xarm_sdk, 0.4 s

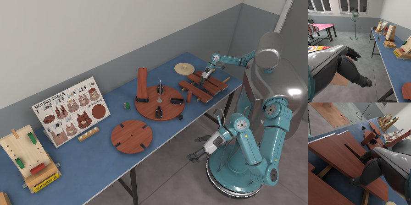R 315 -422 47, 0 0 -100, 68 73 0, 60, tips 15 9 125, 20 84 126, 4 84 125. L 498 450 377, 63 -23 -74, -34 -94 0, 83, tips 15 2 125, 22 -96 125, 4 -96 126. Base. Camera 649 1036 1216, 4 -72 -70, -100 -6 2
right.set_servo_cartesian([314.8, -421.5, 46.8, 180.0, 0.3, 137.1])
right.set_gripper_position(531)
right.move_thumb(15.3, 9.2, 124.6)
right.move_index(20.5, 84.5, 125.6)
right.move_middle(3.7, 83.9, 125.2)
left.set_servo_cartesian([498.1, 450.1, 377.2, 179.7, -42.0, -19.9])
left.set_gripper_position(738)
left.move_thumb(14.6, 2.3, 124.6)
left.move_index(21.7, -96.1, 125.4)
left.move_middle(3.7, -95.9, 125.6)
base.move(0.0, 0.0, 0.0)

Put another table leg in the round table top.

right.set_servo_cartesian([380.6, -418.6, 105.0, 182.0, 10.0, 138.8])
right.set_gripper_position(402)
right.move_thumb(17.1, 42.2, 118.4)
right.move_index(20.1, 63.9, 122.7)
right.move_middle(4.0, 70.3, 123.0)
left.set_servo_cartesian([498.0, 450.3, 377.2, 179.7, -42.0, -19.9])
left.set_gripper_position(739)
left.move_thumb(14.7, 2.7, 124.6)
left.move_index(21.6, -96.5, 125.4)
left.move_middle(3.7, -95.8, 125.7)
base.move(-0.1, 0.0, 0.0)
